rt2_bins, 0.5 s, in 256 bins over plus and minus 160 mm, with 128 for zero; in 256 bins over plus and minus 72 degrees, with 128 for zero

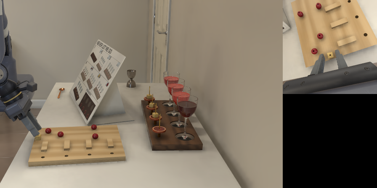R 251 -256 872, 49 1 -87, 3 -100 0, 33. Base. Camera 500 -1331 1348, 9 95 -31, 100 -8 3

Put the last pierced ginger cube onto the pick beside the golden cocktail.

0 130 129 117 128 128 128 178 128 128 128
